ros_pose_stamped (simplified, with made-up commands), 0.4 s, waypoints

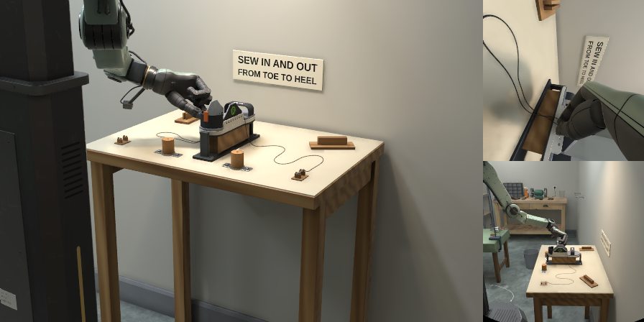R 564 95 890, -9 -85 -52, 98 -17 10, 0, tips 17 45 150, 22 62 150, 8 53 82, -14 50 73. Base. Camera -889 -977 1380, 79 52 -33, 55 -83 1
pose: {position: {x: 0.5640, y: 0.0951, z: 0.8905}, orientation: {x: 0.681, y: 0.544, z: -0.345, w: 0.348}}
gripper: {position: 0.0000}
thumb: {thumb_x: 0.0173, thumb_y: 0.0451, thumb_z: 0.1503}
index: {index_x: 0.0224, index_y: 0.0618, index_z: 0.1502}
middle: {middle_x: 0.0079, middle_y: 0.0530, middle_z: 0.0817}
ring: {ring_x: -0.0137, ring_y: 0.0501, ring_z: 0.0726}
base: {forward: 0.0000, left: 0.0000, turn_left: 0.000}

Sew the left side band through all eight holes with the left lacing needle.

pose: {position: {x: 0.5640, y: 0.0954, z: 0.8908}, orientation: {x: 0.681, y: 0.544, z: -0.345, w: 0.348}}
gripper: {position: 0.0041}
thumb: {thumb_x: 0.0194, thumb_y: 0.0408, thumb_z: 0.1482}
index: {index_x: 0.0203, index_y: 0.0763, index_z: 0.1511}
middle: {middle_x: 0.0079, middle_y: 0.0528, middle_z: 0.0895}
ring: {ring_x: -0.0136, ring_y: 0.0485, ring_z: 0.0794}
